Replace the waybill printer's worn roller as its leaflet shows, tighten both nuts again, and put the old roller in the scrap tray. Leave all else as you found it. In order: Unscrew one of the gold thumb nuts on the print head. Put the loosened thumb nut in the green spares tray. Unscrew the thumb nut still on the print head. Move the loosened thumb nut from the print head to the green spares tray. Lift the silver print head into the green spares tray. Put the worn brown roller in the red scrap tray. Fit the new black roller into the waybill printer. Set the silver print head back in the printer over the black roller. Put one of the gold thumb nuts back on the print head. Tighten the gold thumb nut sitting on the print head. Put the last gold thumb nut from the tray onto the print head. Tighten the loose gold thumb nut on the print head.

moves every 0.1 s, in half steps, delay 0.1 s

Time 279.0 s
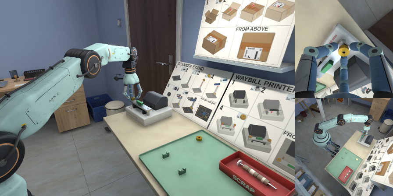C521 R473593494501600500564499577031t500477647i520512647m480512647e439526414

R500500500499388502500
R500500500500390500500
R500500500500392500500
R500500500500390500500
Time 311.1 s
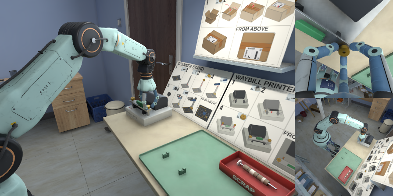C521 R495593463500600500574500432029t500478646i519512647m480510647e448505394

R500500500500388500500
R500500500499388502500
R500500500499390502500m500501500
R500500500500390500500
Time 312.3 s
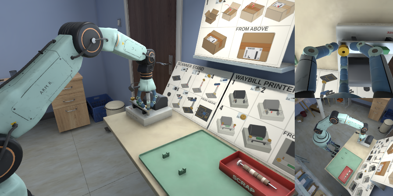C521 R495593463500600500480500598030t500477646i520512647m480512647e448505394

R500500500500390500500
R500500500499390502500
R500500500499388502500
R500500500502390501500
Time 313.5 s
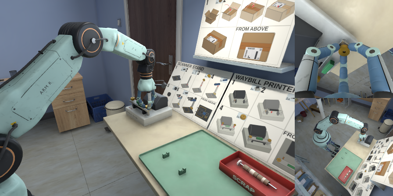C521 R495593463500600499427500432022t500480647i517510647m484508648e448505395

R500500500500502500500t500508496i489494494m511495493
R500500500500534500500t500506498i491495496m509496495
R500500500501578498500t500506498i490494495m510496495
R501498498501604498500
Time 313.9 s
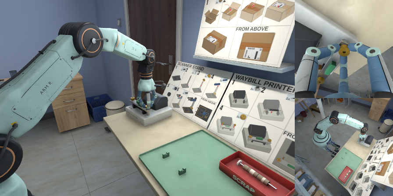C521 R495593463500600500416500446020t500482646i517509646m485508646e448505395

R501498498500610500500t500507497i488494494m511494494
R500500500500610500500t500509496i486494494m512493494
R500500500501612498500i486493493m513493493
R498498499501610498500t500509496
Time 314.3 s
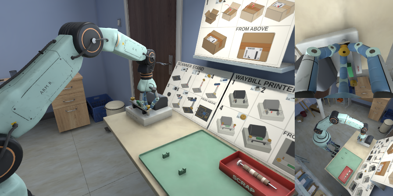C521 R495593463500600500403500525019t500482646i516509646m485507646e448505394

R498500499500610500500i486493493
R500500500500612500500
R500498500500610500500
R498498499500610500500
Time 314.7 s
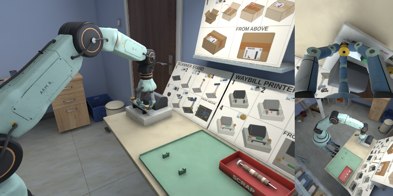C521 R495593463500600500445500584019t500482646i516509646m485507646e448505394

R497500501500610500500
R499500502501610498500
R499498502501610498500
R499498502500610500500
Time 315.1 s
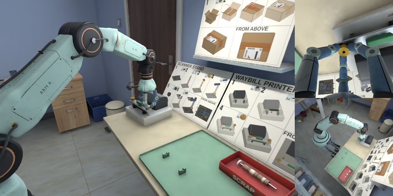C521 R495593463500600500535500594019t500482646i516509646m485507646e448505394

R499500502500610500500
R499498502501612498500t500510495i487494493m514495493
R499498502501612498500
R499500502501612498500
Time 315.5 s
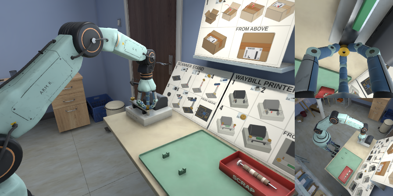C521 R495593462500600500593500537019t500482646i515509646m484507646e448505394

R501498503501610498500
R501498503501610498500
R501498503501612498500
R501498503500612500500
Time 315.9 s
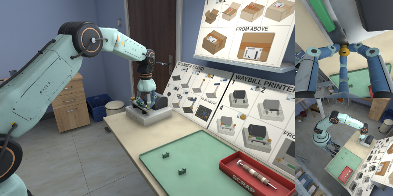C521 R495593463500600500589500455019t500483646i515510646m484508646e448504394

R502498501500610500500
R502498501501610498500
R502498501499612497500t500508497i488493494m513495494
R502498501499610497500t500503499i494497498m506498498
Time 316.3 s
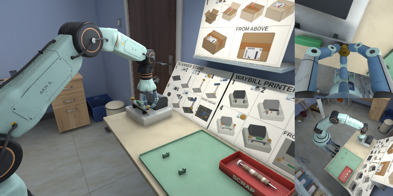C521 R495593463500600500527500404019t500483645i515510646m485508646e448505394

R502498501501608498500t500499500i500501500m499500500
R500500500500542500500t500497500i502501500m498501500
R501500498500454500500t500497500i503502500m497501500
R500500500500404500500
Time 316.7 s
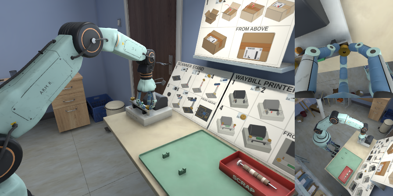C521 R495593463500600500481500402023t500480646i517511647m482509647e448505395

R500500500499392502500
R500502500499390502500m499501500
R500500500499388502500t500499500m499502499
R500498500500390500500t500498501i501500500
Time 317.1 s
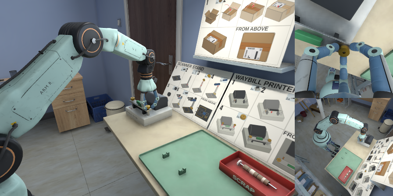C521 R495594463500600500558499419027t500479646i519512647m481510647e448505395

R500500500502390501500
R500500500501390503500
R500500500499392502500t500499500
R500502500499390502500
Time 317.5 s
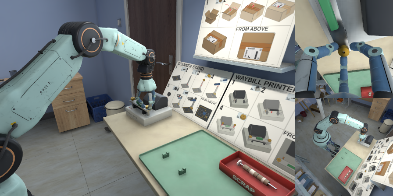C521 R495593463500600500598500479030t500477647i520512647m480511646e448504394

R500500500500388500500
R500500500500390500500
R500500500499392502500
R500500500499390502500
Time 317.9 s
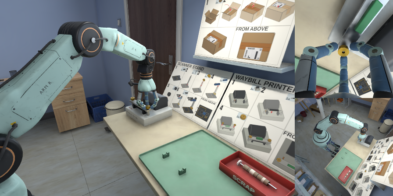C521 R495593463500600500581500558030t500477647i520512647m480511646e448504394

R500500500500388500500
R500500500500388500500
R500500500499390502500
R500500500499388502500
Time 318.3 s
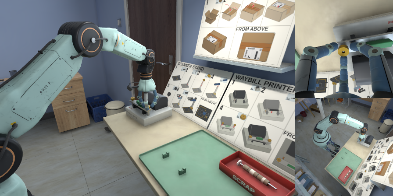C521 R495593463500600500501500600030t500477647i520512647m480511646e448504394

R500500500500388500500
R500500500500388500500
R500500500499390502500
R500500500499390502500
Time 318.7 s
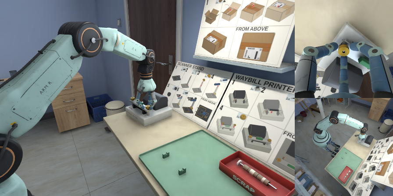C521 R495593463500600500427500568030t500477647i520512647m480511646e448504394

R500500500500390500500
R500500500500390500500
R500500500500388500500t500502500i498498500m501500501
R500500500499388502500t500505500i496497500m503498501
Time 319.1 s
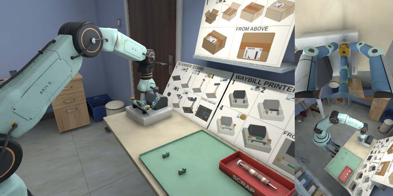C521 R495593463500600500400500491030t500477647i520512647m480511646e448505394

R500500500499390502500t500505500i495497500m504498500
R500500500500422500500t500505500i495497500m505497500
R500500500500468500500t500505500i499499500m505497500
R500500500500492500500t500502499i497497498m503499499
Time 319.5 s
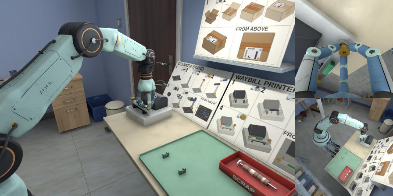C521 R495593463500600500426500432022t500482647i516511648m483509647e448505395

Rt500506497i492494495m508496496
R500500500500502500500t500509495i487491493m513494493
R500500500500532500500t500513493i483489490m516492490
R500498500501572498500i483488490m517491490
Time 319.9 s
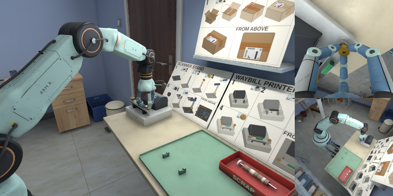C521 R495594463500600499425500434020t500483646i516510647m484509647e448505395

R500498500501596498500
R500498500500604500500t500514493i480488488m517490489
R501498498500604500500t500516492i478488486m519488488
R501498498501602498500t500518490i475487484m521487486
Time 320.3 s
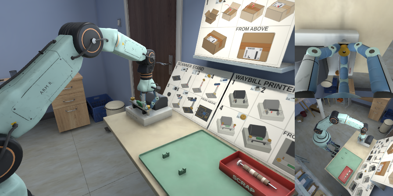C521 R495594463500600500400500500019t500483646i516509646m485509646e448505395

R500498500501602498500
R500498500500602500500
R498498499500606500500
R498498499501604498500
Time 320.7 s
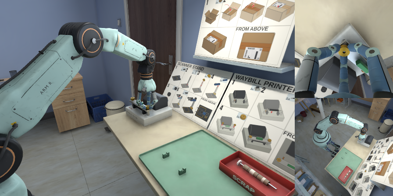C521 R495594463500600500429500570018t500483646i515509646m485508646e448505395

R498498499501602498500
R499498502500604500500
R499498502500604500500
R497498501501602498500
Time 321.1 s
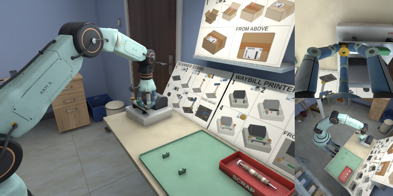C521 R495594463500600500498500600018t500483646i515509646m485508646e448505394

R497498501501604498500
R499498502500602500500
R499498502500602500500
R499498502501602498500
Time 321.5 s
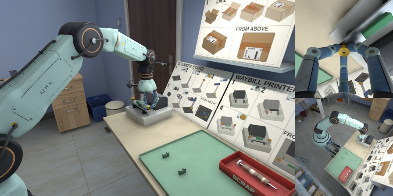C521 R495594463500600500569500572018t500483646i516508646m485509646e448505394

R499498502501604498500
R498498503501604498500
R500498504500584500500
R500498504500558500500i473492485m518484487
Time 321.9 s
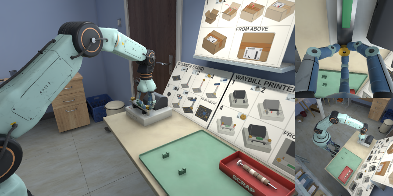C521 R495594463500600500600500506018t500483646i517505646m487512646e448504394

R500498500500540500500i475494486m519481486
R500496500501534498500i475497487m518479485
R500496500501534498500m517477485
R501496498500536500500i474499486m516476485
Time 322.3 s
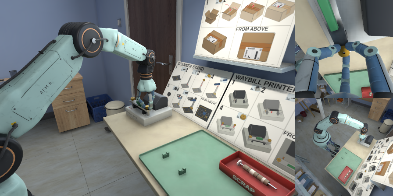C521 R495594463500600500597500475017t500484645i516503645m488514646e448505395

R501498498500556500500
R500498500500582500500t501517491i473500486m516475485
R498496499501578498500
R499496497501554498500t501517491i472502486m515473484
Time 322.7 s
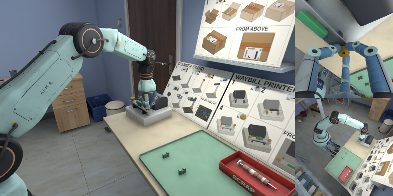C521 R495594463500600500579500439017t500484645i516503645m488514646e448505395

R500500500500486500500
Rt501517491i471504486m514471484
hold
Rt501517491i473504487
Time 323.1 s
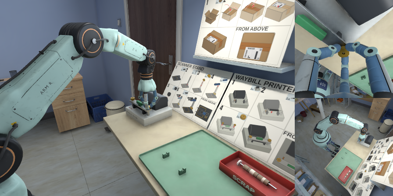C521 R495594463500600500575500434017t500484645i514504645m485512646e448505395

hold
Rt501512494i481498491m516483489
Rt500504499i494500498m504494498
R498498499t500499500i501500500m499501500
R498496499t500497500i502502500m497501500
R498496499t500495500i505504500m495502500
R498494499t500493500i505507500m495501500
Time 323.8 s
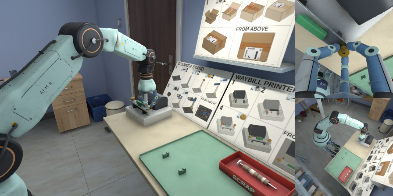C521 R495593463500600500575500434022t500482646i517505646m483513647e448505395

R500490500t500495500i505508500m496500500
R500478500t500497501i502505501m498499500
R499468497t500493501i507505501m494502500
R493458488503500499500t500481501i516509501m484509500
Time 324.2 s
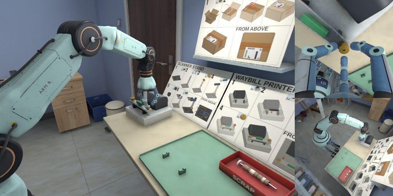C521 R495591463500600500575500434034t500475646i522512646m478513647e448504394

R486450481507500497500t500471500i525515500m474514500
R477446469510500495500t500464500i531518500m468518500
R471448460514500493500t500462499i534520499m466519499
R464448453519502489500t500472499i526515499m474515499
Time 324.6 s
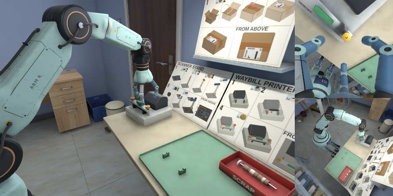C521 R492579458503600506575502434100t500440648i550529648m450529648e443494387

R459448445520502487500
R458450444523500486500t500494499
R459450445526500486500i502501500
R458450444527502484500
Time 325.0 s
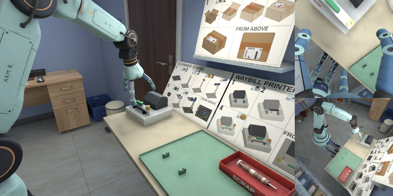C521 R483568447514596524575506434142t500418646i571541647m429541646e431478368

R458450444528502482500
R458452444529502481500t500501501
R461454446528502482500
R466460454524502485500
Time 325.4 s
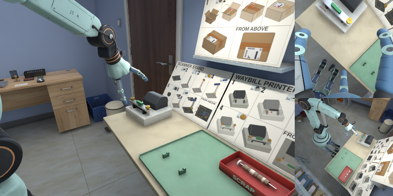C521 R475557435527586543575510434142t500418646i571541647m429541646e415468345

R472466463521500485500
R480478475516500489500
R488486485509500494500
R495494492
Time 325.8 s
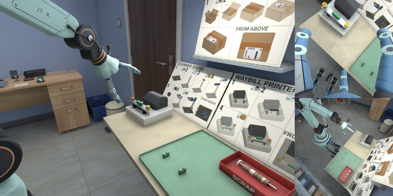C521 R469550428535575555575512435142t500418647i571541647m429541646e403467329

R499498497500500500500
hold
hold
hold
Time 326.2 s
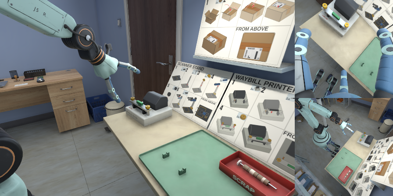C521 R469549428536575556575512435142t500418647i571541647m429541646e402467327

hold
hold
hold
hold
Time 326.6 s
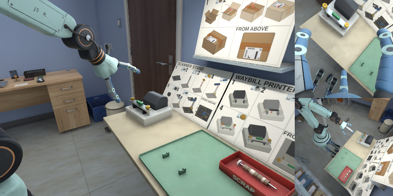C521 R469549428535575556575512435142t500418647i571541647m429541646e402467327

hold
hold
hold
hold
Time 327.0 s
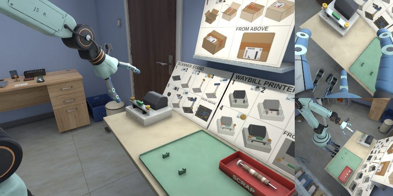C521 R469549428535575556575512435142t500418647i571541647m429541646e402467327

done
